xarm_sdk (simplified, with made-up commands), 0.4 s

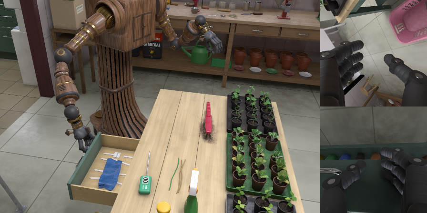R 338 -707 678, 33 6 -94, -41 91 -9, 26, tips 0 -23 145, 23 21 147, 0 21 146, -23 21 146. L 557 299 997, 60 0 -80, -78 20 -59, 37, tips 0 28 145, 23 -26 146, 0 -26 146, -23 -26 147. Camera 1384 -1513 1767, -49 69 -53, 81 59 2
right.set_servo_cartesian([337.8, -707.1, 678.0, -174.7, 19.1, -153.7])
right.set_gripper_position(177)
right.move_thumb(0.0, -22.8, 145.1)
right.move_index(23.0, 20.7, 146.9)
right.move_middle(0.0, 21.2, 146.4)
right.move_ring(-23.0, 21.3, 146.3)
left.set_servo_cartesian([556.7, 298.8, 997.0, -143.4, 7.1, -99.4])
left.set_gripper_position(246)
left.move_thumb(0.0, 27.9, 144.6)
left.move_index(23.0, -26.0, 146.3)
left.move_middle(0.0, -26.3, 146.2)
left.move_ring(-23.0, -26.4, 146.8)

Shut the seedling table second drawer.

right.set_servo_cartesian([350.2, -701.9, 678.2, -174.4, 20.1, -154.0])
right.set_gripper_position(179)
right.move_thumb(0.0, -23.7, 144.9)
right.move_index(23.0, 21.4, 146.4)
right.move_middle(0.0, 20.5, 146.4)
right.move_ring(-23.0, 21.6, 146.6)
left.set_servo_cartesian([557.8, 299.3, 996.2, -143.5, 7.0, -99.4])
left.set_gripper_position(247)
left.move_thumb(0.0, 28.0, 144.5)
left.move_index(23.0, -26.4, 146.1)
left.move_middle(0.0, -26.4, 146.7)
left.move_ring(-23.0, -26.2, 146.2)
